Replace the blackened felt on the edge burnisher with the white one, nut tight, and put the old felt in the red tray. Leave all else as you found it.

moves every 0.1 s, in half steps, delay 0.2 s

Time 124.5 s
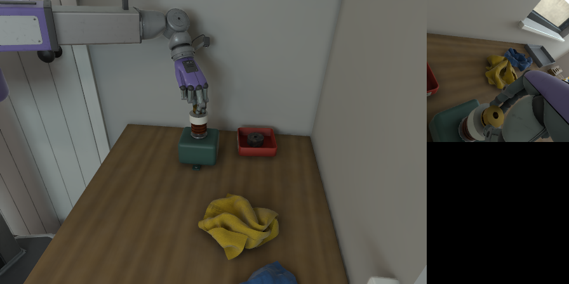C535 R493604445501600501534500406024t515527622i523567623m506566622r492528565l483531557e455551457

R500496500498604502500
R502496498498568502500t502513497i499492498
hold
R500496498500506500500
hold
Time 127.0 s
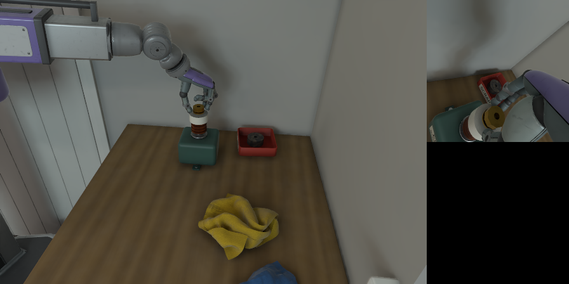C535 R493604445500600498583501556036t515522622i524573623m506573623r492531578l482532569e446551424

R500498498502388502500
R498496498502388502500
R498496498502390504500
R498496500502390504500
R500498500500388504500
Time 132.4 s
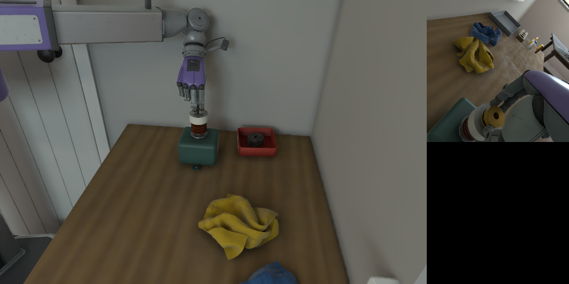C535 R494604445499600500506500400028t515526622i524569623m506568623r492528564l483531556e468552462

R498498498502390498500t500496500i500504500r499502507l500500505
R498498498500390498500t500498500i500501500m500503500l500501509
R496498498500390498500m499500500r499501505l500501506
R496500498502390500500r500501503l500500506
R498498498504390500500r500501503l500500505
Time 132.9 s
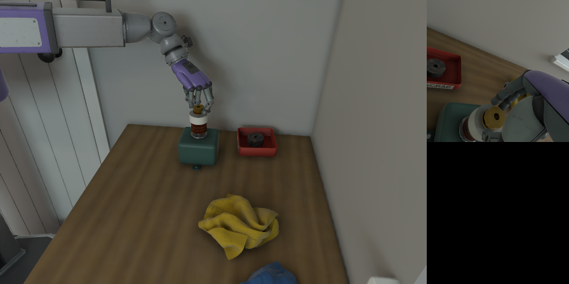C535 R494604445499600499585500448037t515522622i524574623m507574623r492529571l483531563e446551450

R500498498504390500500r500501503
R500498496502390500500r500501503
R500498496502392500500l500501502
R500498498504390500500r500501501l500501502
R498498500504390502500
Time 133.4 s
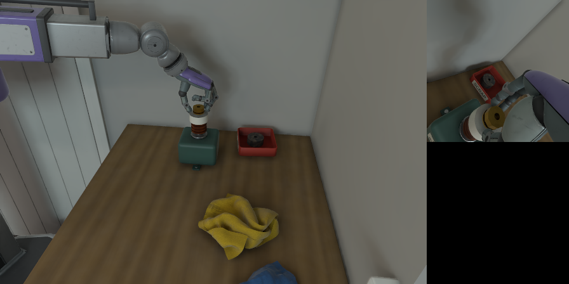C535 R493604445499600498592501539037t515522622i524573623m506573623r492531577l482531568e444551428

R498498500504390502500l500501502
R500498498504388502500
R500496498504388502500
R500496498502388504500
R498496500500390504500
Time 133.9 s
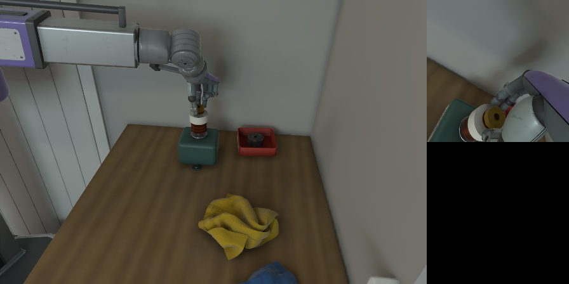C535 R494604445501600499521501598037t515522622i524573623m506573623r492532578l482532570e463551415

R498498500500388504500
R498496500500390504500
R498496498500396504500
R498496500500432504500
hold
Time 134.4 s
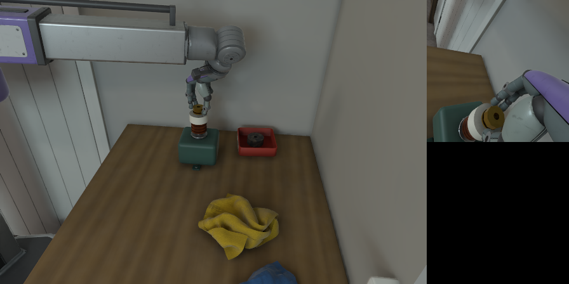C535 R494604445501600500432501573037t515522622i524573623m506573623r492532578l482532570e488552422

hold
hold
hold
R498496498500508500500t500503500i500496500m500497500
R498496498500518500500t500507500i500492500m500493500
R498496498500538500500t500510500i500494500m500490500
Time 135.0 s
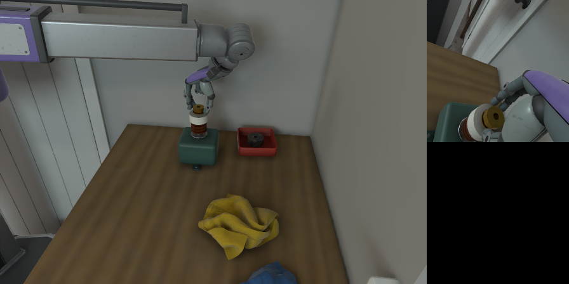C535 R494604445500600500418500558037t515522622i524573623m506573623r492532578l482532570e494552428

R498498498500560500500t500504500i500494500m500495500
R496498498500582498500t501500500i500498500
R496498498500600498500t502505498i499495499m500498498r500499499l500500499
R496498498500610500500t503512497i499494499m500495498r500499496l501499497
R498498498500610500500t504516495i499493498m500494497l502499496
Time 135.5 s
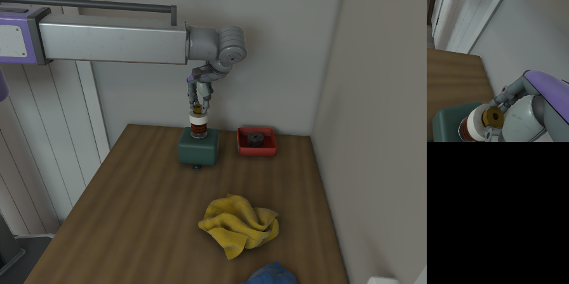C535 R494604445500600500447500585026t513526622i524567623m506567623r492532578l482532570e487552420

R498498498500610498500m500494498r500499496l502499496
R496498498500612498500i498491498m500493498r500499496l502500496
R496498500500612498500t503514496r500499496l501499496
R496498500500610498500r500499496l501499496
R496498500500610496500r500499496l501499496
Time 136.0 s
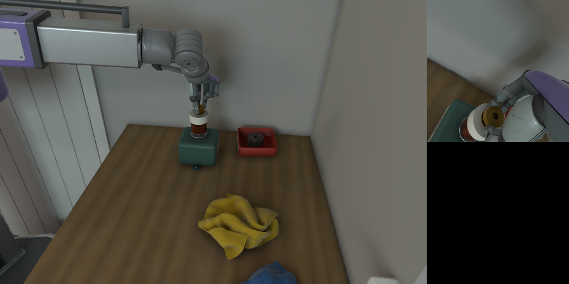C535 R494604445499600499538501592024t514527622i524566623m506566622r492530574l483531565e462551415

R496498500498612496500r500499496
R496498500498612498500i499491498r500499496l500500498
R496498500498610498500r500499496l500501498
R496498500498610498500
R496498502498612498500t504514496r500500496l500501499
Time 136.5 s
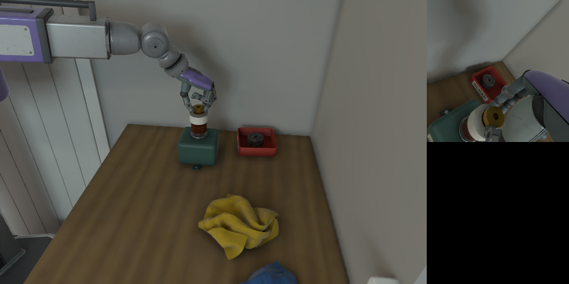C535 R494604445499600500598501521024t514527622i524566623m506566623r492529568l484530559e444551429

R498498500498612498500
R498498500498610500500
R498498500498610500500
R498498502498612500500
R500498502498612502500
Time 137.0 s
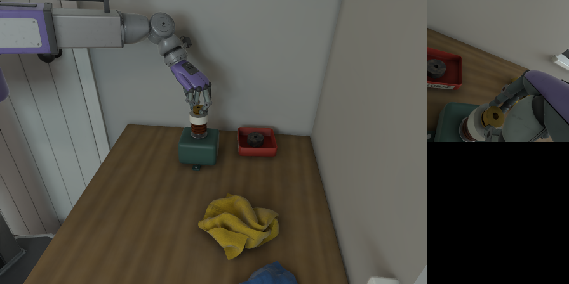C535 R494604445500600501574501433024t514527622i524566623m506566623r492528565l483531557e447551450

R500498500498612502500
R500498500498612502500
R500498500498604502500
R500498500498568502500
hold
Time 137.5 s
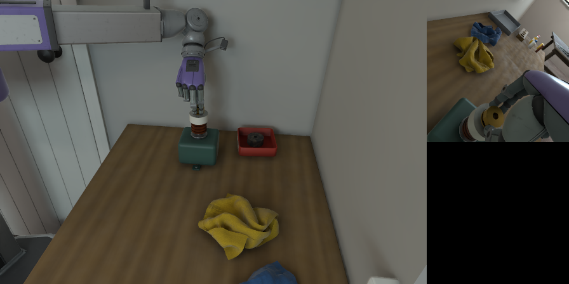C535 R493605445501600500487500401024t514527622i524566623m506566623r492528565l483531557e470552462

R498496500500506502500
hold
hold
R500498498500492500500t502507498i499495499m500496499
R500498498500482500500t499500500i500499500m500499500r499500500
